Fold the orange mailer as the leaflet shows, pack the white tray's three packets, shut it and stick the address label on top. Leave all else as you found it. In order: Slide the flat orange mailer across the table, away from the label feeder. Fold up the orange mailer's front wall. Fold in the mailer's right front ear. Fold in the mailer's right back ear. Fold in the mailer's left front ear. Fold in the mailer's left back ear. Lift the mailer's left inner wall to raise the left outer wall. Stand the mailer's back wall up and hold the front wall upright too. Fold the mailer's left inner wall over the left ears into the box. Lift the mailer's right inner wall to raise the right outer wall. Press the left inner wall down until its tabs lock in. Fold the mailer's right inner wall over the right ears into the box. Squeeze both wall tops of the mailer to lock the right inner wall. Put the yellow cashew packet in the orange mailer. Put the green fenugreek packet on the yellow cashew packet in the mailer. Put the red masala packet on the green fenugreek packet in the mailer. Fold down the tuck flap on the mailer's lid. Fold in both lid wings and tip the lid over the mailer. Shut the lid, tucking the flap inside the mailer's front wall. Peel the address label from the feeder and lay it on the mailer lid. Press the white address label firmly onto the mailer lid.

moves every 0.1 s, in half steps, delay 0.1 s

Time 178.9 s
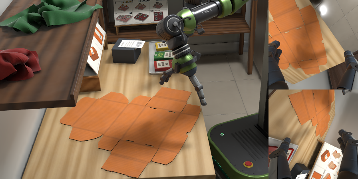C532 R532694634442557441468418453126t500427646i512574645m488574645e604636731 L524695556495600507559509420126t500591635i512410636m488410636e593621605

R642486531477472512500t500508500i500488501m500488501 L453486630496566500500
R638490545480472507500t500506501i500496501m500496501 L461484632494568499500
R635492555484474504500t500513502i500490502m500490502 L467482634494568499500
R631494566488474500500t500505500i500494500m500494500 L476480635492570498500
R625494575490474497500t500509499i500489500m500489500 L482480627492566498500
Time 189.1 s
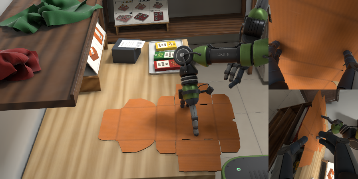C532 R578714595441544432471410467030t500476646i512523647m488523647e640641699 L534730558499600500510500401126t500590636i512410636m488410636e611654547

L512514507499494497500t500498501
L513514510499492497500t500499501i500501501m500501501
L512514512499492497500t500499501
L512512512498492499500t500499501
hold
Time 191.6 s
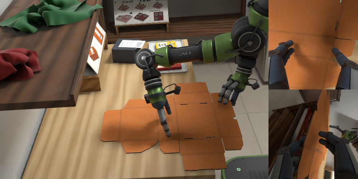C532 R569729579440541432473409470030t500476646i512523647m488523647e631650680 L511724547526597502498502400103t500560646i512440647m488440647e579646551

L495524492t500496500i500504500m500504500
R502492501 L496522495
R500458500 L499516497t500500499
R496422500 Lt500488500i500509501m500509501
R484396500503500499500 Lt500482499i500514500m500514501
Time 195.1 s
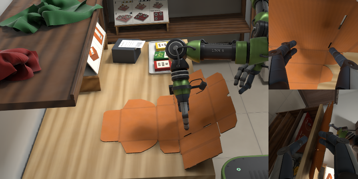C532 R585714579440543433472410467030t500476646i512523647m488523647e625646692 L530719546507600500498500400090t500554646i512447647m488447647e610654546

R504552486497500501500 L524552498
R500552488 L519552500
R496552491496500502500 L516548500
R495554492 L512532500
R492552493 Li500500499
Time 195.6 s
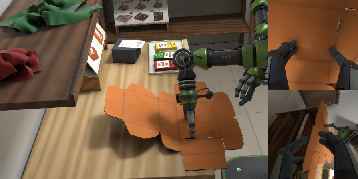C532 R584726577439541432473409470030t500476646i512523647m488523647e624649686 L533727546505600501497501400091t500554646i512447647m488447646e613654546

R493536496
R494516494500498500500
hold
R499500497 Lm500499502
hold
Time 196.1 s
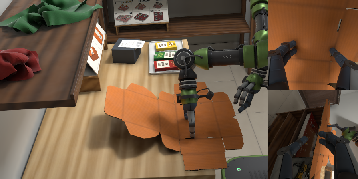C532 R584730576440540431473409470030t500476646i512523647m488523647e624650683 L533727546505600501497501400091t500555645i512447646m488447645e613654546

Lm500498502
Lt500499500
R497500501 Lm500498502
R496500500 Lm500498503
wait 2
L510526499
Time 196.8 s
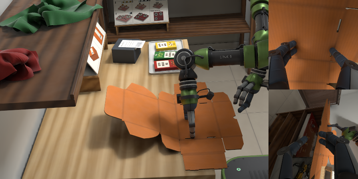C532 R583730576440541431473409470030t500476646i512523647m488523647e624650683 L533727546504600502497502400090t500554645i512447646m488447647e613654546

hold
Lm500497502
R485500494 Lt500499501
R464498483
R444492473
R437488469 Lm500497501
R447476475503500499500
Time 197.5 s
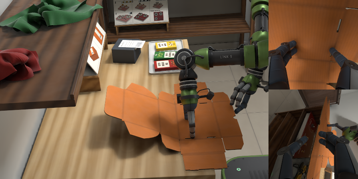C532 R577730573440540431473409470030t500476646i512523647m488523647e627651678 L533727546504600502497502400090t500554645i512447646m488447647e614654546

R465458484505500496500
R475442492508500495500 Lm500496501
R475434495509500493500
R465434496510500492500t500503499 Lt500500501
R451438496510502492500t500506499
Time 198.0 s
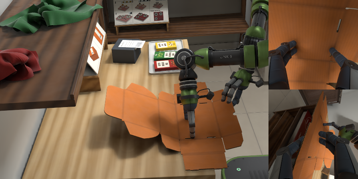C532 R570719570442546433470411465036t500470647i512523647m488523647e629651677 L533727546504600502498502400090t500554646i512447646m488447647e613654546

R438450498510502492500t500507498i500498499m500498499
R429466497510500492500t500514496i500492498m500492498
R424482499510500492500t500522493i500486496m500486496
R419494498509500493500t500526489i500483494m500483494
R419510498509502493500t500520492i500488496m500488496 Lm500496500
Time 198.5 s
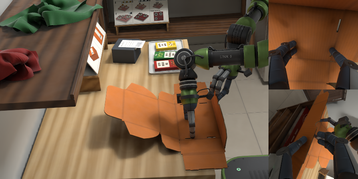C532 R557711570446555437464416459014t500482643i512514644m488514644e628653667 L533727546504600501498501400090t500554646i512447646m488447647e613654546

R424528499510502492500t500490505i500510504m500510504
R441532497509500493500t500480509i500514505m500514505 Lt500500499
R466524498t500475510
R500506500502500501500t500478507
R530488501497502505500t500477507
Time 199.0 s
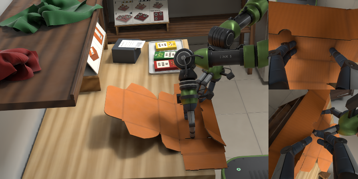C532 R545714570448560439461420455015t500488642i512519646m488519646e623654660 L533727546504600501498501400091t500554645i512447646m488447646e613654546

R557482502494500506500t500476506 Lt500500501m500496502
R575484503490500508500t500479503
R583496512490488508500 Lm500496502
R588514529492472505500t500496500
R571520533496466502500t500504499 Lt500501501
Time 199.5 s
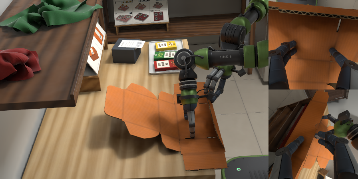C532 R559712571447554435466416458041t500463648i512520646m488520646e631652672 L533727546504600501498501400090t500554645i512447646m488447646e613654546

R542514523497476501500t500513498
Rt500514497
hold
Rt500505499 Lm500494501
hold
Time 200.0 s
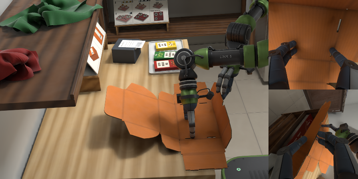C532 R566714575456553427473415455027t500476645i512520646m488520646e634650676 L533727546504600501498501400090t500554646i512447646m488447646e613654546

hold
R511500544
R522500588500498500500t500496500i500505500m500505500
R527498611501492498500
R520494603503486499500 Lt500501500
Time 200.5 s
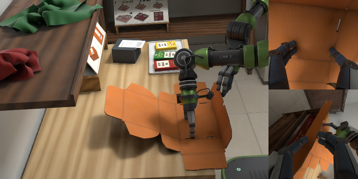C532 R569714585457553427473415455030t500476646i512522646m488522646e643647682 L533727546504600501498501400090t500554646i512447646m488447646e613654546

R505494582503472499500t500496500i500505500m500505500
R491498562505456499500 Lm500494501
R479502543505444499500 Lm500493501
R472504528505438499500i500501500m500501500
R468502507505448499500
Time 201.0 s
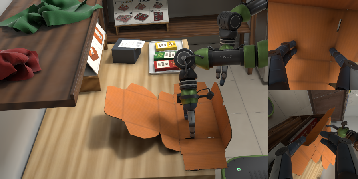C532 R569713601479555419487417446040t500471646i512528646m488528646e652647669 L533727546504600501498501400090t500554646i512447646m488447647e613654546

R464498486504460498500
R461492463503478499500 Lt500501500
R457488451503490499500
R447484448507498500500
R438482451514500499500 Lm500493501
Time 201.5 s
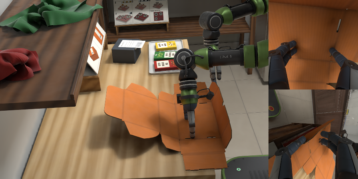C532 R561712595499557418499418443041t500470646i512528646m488528646e638652664 L533727546504600501498502400090t500554645i512447646m488447647e614654546

R435488445529500499500
R441500435540500499500
R455512424539500500500
R470520422531500500500t500502499
R492526423518500501500
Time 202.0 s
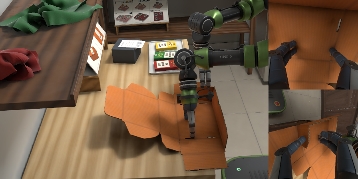C532 R549712582499575434499434425041t500470646i512528646m488528646e618654654 L533727546504600502498502400090t500554645i512447646m488447647e614654546

R511528427509500501500
R531528437t500501500
R542526448 Lt500502500
R536518468 Lm500493500
R516508489
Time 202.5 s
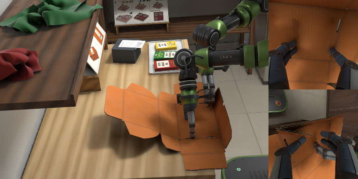C532 R554718568498579439499439421039t500472645i512528646m488528646e614654650 L533727546504600502498502400090t500554645i512447646m488447647e614654546

R483486520t500500501
R460464548 Lt500502501
R460452571496500500500
R472450586491500499500t500499500 Lm500493501
R473466591487500499500
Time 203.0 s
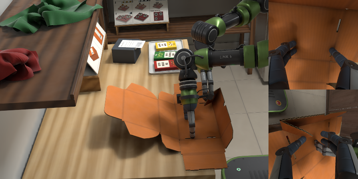C532 R550712576499578437499437422040t500472646i512528646m488528646e617654653 L533727546505600501498501400090t500554646i512447646m488447646e613654546

R460484590484500500500 Lt500503500
R432506583486500501500
R407522575488500500500
R389532569490500501500
R383536563493500500500t500496500i500504500m500504500
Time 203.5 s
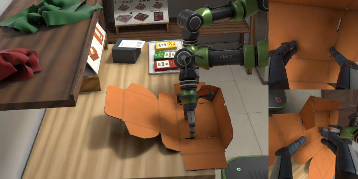C532 R536711594499570429499429430040t500471646i512528646m488528646e614654653 L533727546504600501498501400090t500554646i512447646m488447646e613654546

R384538554495500501500
R389538538495500501500t500496500i500504500m500504500 Lm500492501
R409538511
R434532482
R468510455502502501500
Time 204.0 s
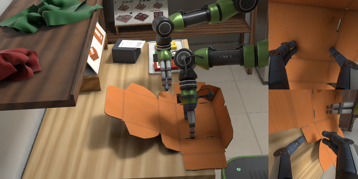C532 R512719603500566425499425434048t500467646i512532646m488532646e593650650 L533727546505600501498501400090t500554646i512447646m488447647e614654546

R494486440503502499500 Lm500491500
R515464439507504497500
R526452445511508493500
R529452443522516487500
R526460436528524480500 Lt500503499
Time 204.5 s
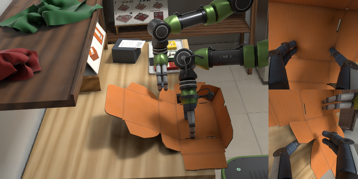C532 R513714591499570429495429430050t500465646i512532646m488532646e593650646 L533727546505600501498501400090t500554646i512447646m488447646e614654546

R521474429523528474500
R518490427512530472500t500502499
R509510426504528474500
R500524430501522479500t500503499
R489540437500514488500t500502500
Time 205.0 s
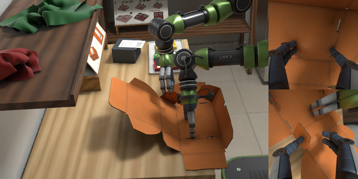C532 R517711576499579438467442426049t500466645i512532646m488532646e586646637 L533727546504600502498502400090t500554645i512447646m488447646e614654546

R482546448499508495500 Lt500503501
R486536466
R491514488
R501480517499498502500
R507450544500494504500t500495500i500504500m500504500 Lt500504500
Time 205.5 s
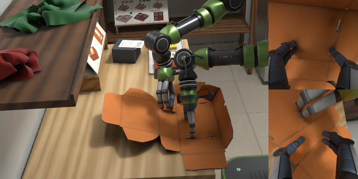C532 R514718567499579438461443428048t500468645i512532646m488532646e580642632 L533727546505600501498501400090t500554646i512447646m488447646e614654546

R503438562501488510500t500493500i500505500m500505500
R496440570502480515500i500504500m500504500 L510524499500500496500
R501456566509472520500t500491500i500508500m500508500 L510516494515500498500m500491501
R515472558518466520500t500496500i500504500m500504500 L511508490533500499500
R545486538533464519500t500491500i500510500m500510500 L509500485548498501500m500501500
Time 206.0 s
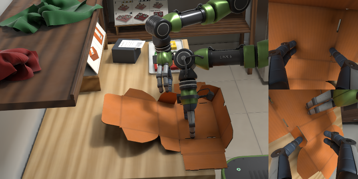C532 R515706581499580440478442422063t500459645i512539646m488539646e589647640 L533726546505600505497505400095t500555645i512447646m488440647e615654545

R569498520545466518500t500497500i500504500m500504500 L510496480556496503500m500507500
R575526503558478512500t500494500i500507500m500507500 L509496477561496504500t500503501m500508500
R566556495565488504500 L509496477558498504500
R552574491563496503500 L508504486543498502500
R542576492555498502500 L508510495t500507500
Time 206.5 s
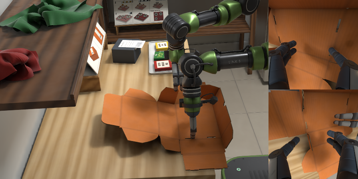C532 R528712586500597476499476403078t500452645i512547646m488547646e595648634 L533722542500592539498539408088t500551646i512447646m488446647e619654545

R531568495539500500500 L508514502t500509500
R520562498525502497500 Lt500510499
R510556499513502498500 L509516505508500498500t500511499
R504550500505500499500 Lt500512499
R502534501 Lt500512499
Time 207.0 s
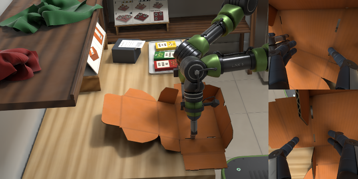C532 R533726585500600500498500400079t500451645i512548646m488548646e591644626 L533721542500590544498544410087t500551646i512447646m488446647e619654545

R502524504 Lt500513499
Ri500502501m500502501
Lt500513499
Rt500499501m500502501
Ri500503502m500503502 L506514501
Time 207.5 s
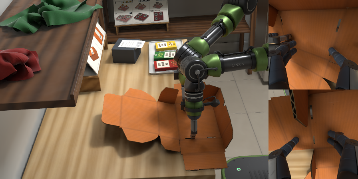C532 R533727585500600499499499400078t500451645i512547646m488547646e590644626 L533721542499590544497544410089t500552646i512447646m488446647e618654545

L507496500t500514498
Rt500499501 L509476489509500496500t500503499i500505500m500503499
Rm500504501 L517452447521498496500t500499499
Ri500504501 L524436405534500497500t500490500i500506500m500507499
Rm500505501 L538442374543500498500t500488500i500506500m500505500
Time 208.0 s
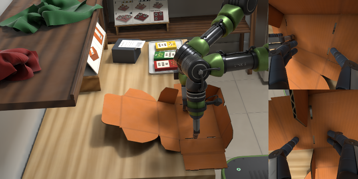C532 R533727585500600499499499400078t500451646i512546646m488546647e591644626 L536714535501585553499553415086t500554645i512451646m488450646e618654545

Ri500505501 L551460363548500498500i500506500m500509500
Rm500506501 L570480374546500497500t500494500i500506500m500506500
Ri500506501 L589494397540500499500t500491500i500509500m500509500
Rm500507501 L604510434531502500500t500494500i500505500m500505500
Ri500507501 L606522470522502499500t500492500i500508500m500509500
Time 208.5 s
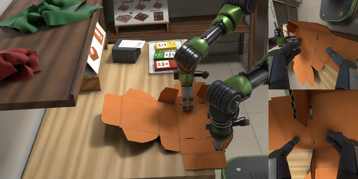C532 R533727585500600499499499400078t500451646i512546647m488546647e591644626 L553709510500562578499578438063t500541645i512461646m488460646e612654540

L580526510513502498500t500499500i500501500m500501500
Rm500508501 L542522539t500492500i500506500m500506500
Ri500508501 L501510557t500497500i500503500m500503500
Rm500508501 L474498559t500495500i500505500m500505500
Rt500498500m500509500 L453488556494500499500t500495500i500505500m500505500
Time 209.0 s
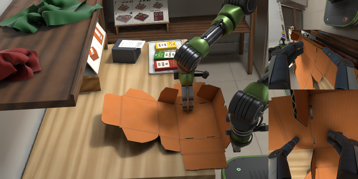C532 R533727585500600499499499400078t500451646i512546647m488546647e591644626 L562712516501559581498581441054t500537645i512466646m488466646e618654545

Ri500509500 L443486557489500498500t500500501i500505500
L440490562474500501500t500499500i500501500m500501500
Rm500510500 L446498568461500502500t500487497i500510498m500510498
Ri500509500 L459512576461500502500t500473492i500518495m500519495
Ri500510500m500510500 L474520578471498501500t500472491i500520495m500520495
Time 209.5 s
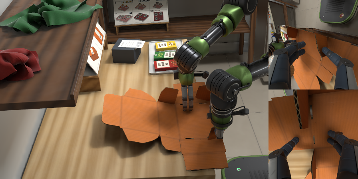C532 R533727585500600499499499400078t500452645i512547647m488547647e591645626 L550711530502574567498567426030t500524643i512477645m488477645e624654549

L494526576483498501500t500505502i500495502m500495502
Rt500497501 L514528571t500517506
L533530562t500523508
L545528550t500515503
Rt500496500m500510500 L535520530t500509501
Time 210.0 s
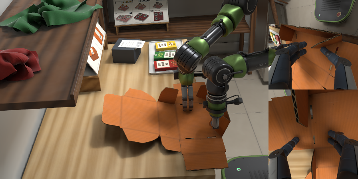C532 R533727585500600499499499400079t500452646i512548647m488548647e591644626 L554717545501579561498561421043t500533647i512473647m488473647e635652551

Ri500510500 L515508509
L482486480t500501500
L458466454t500499500
L454452428504500500500t500497500
Rt500495500 L465450414510500499500t500494499
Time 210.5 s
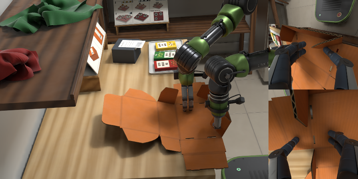C532 R533727585500600499499499400080t500452646i512548646m488550647e591644626 L551713540501579562498562421047t500536647i512472647m488472647e631653550

Rm500507500 L464464409514500499500t500494499
L451484410517500499500t500495499
L424506420514500499500
L400524429512502500500
Rm500506500 L385534436507502500500
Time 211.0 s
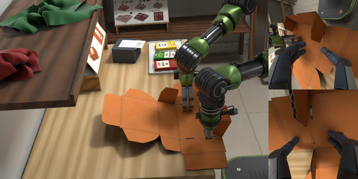C532 R533727585500600499499499400080t500451646i512548646m488550647e591644626 L538710521501571571498571429040t500530646i512472647m488472647e610654541

Rt500495500 L379536442507500500500t500504500i500495500m500495500
L381538454505498499500
Ri500511500m500505500 L387540470504498500500
L410544495
L437542520500500500500
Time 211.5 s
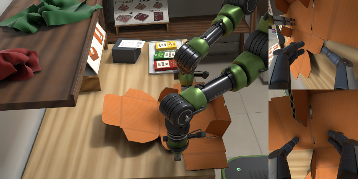C532 R533727585500600499499499400080t500451646i512547646m488549646e591644626 L513719512501567574499574433048t500533646i512468647m488468647e583645525

Ri500512500m500505500 L471520545
L495492560
L514464559495498501500
Rm500504500 L523450556490500501500
L532448556478500501500
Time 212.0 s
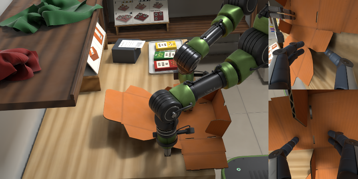C532 R533727585500600499499499400080t500451645i512547646m488549646e591644626 L511717523501569572499572431050t500534646i512468647m488468647e586648531

Ri500513500 L535456563472500500500
L535470570477500500500
L533484573
Rm500503501 L525504575496500500500t500498500
L514520574
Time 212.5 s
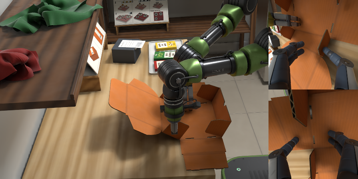C532 R533727585500600499499499400080t500451646i512547646m488549646e590644626 L518711538501579561498561421050t500535646i512468647m488468647e600652540

L502540567t500497499
L492550556
Rm500502501 L492540537
L495516513
L497478482
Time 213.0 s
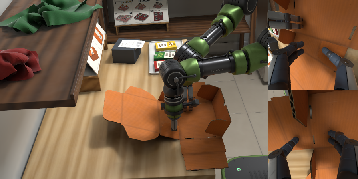C532 R533727585500600499499499400082t500451645i512550647m488549647e591644626 L517718548501579561499561421047t500532645i512468647m488468647e601652542

Ri500511500 L494450455t500501501
Rt500499500i500506500m500501500 L484440432
Rt500506500i500493500m500496500 L476450418t500502501
Rt500514499i500484500m500491500 L484468409504500500500
Rt500522498i500478500m500485500 L504484404510500499500
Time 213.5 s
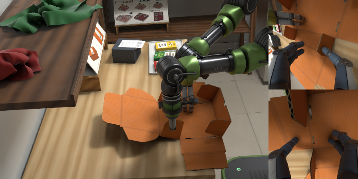C532 R533727585500600499499499400086t500450645i512557646m488548646e590644626 L515708534501578562498562422049t500533646i512468647m488468647e596651539

Rt500520499i500479501m500486501 L537494399514500499500
Rt500511500i500483501m500490501 L565498399517500499500t500496500i500504500m500504500
Rt500500501i500489501m500494501 L588508403519500500500t500493498i500505499m500505499
Rt500496502i500492501m500497501 L599518412519500500500t500496500i500503500m500503500
Rt500494502i500493501m500499501 L608528425517500499500t500495500i500505500m500505500
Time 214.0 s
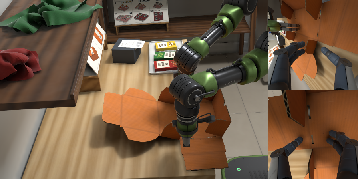C532 R533727584500600499499499400067t500463644i512550646m488544646e590644626 L529708512501569572499572431040t500529645i512471646m488471646e599651533

Rt500493502i500494501m500500501 L613534435514502499500
Rt500491501i500495501m500501501 L617536444513502498500t500496500i500505500m500505500
Ri500496501 L616536450512500500500t500496499
Rt500490501m500502501 L609546462510500499500t500489497i500508498m500508498
L595558473t500497500i500502500m500502500
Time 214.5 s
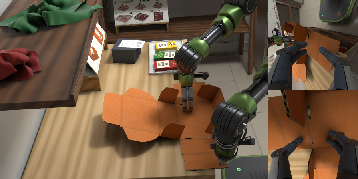C532 R533727584500600499499499400067t500463645i512550646m488544646e590644626 L555716499500561580499580439028t500522645i512477646m488477646e607652532

Ri500497501 L563572484505502499500t500493499i500506499m500506499
Rt500490501 L531574495505502499500t500505502i500498501m500497501
Rm500503501 L506554501
L499526502501500498500
Rt500490501
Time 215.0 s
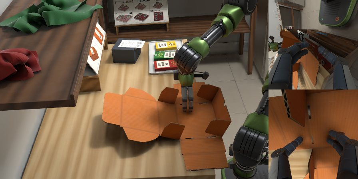C532 R533727584500600499499499400068t500462645i512550646m488545646e590644626 L563729497501557582499582443028t500523646i512478646m488477646e606652529

L499500502t500501500i500499500
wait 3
L497500501
L495500501
L495500501
hold
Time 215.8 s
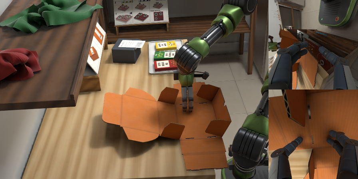C532 R533727584500600499499499400069t500462645i512550646m488545646e590644626 L562730497502557582499582443030t500524646i512477646m488477646e606652528

hold
L475500503
L451500504
L434500505500498500500
L434498505
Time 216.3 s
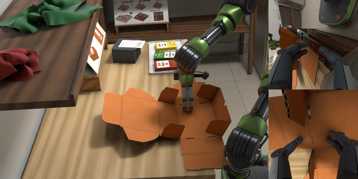C532 R533727584500600499499499400069t500462645i512550646m488545646e590644626 L555730497501557582499582443030t500524646i512477646m488477646e603651526

L454490503
L479476504
L500450507
L506426513
L505408524
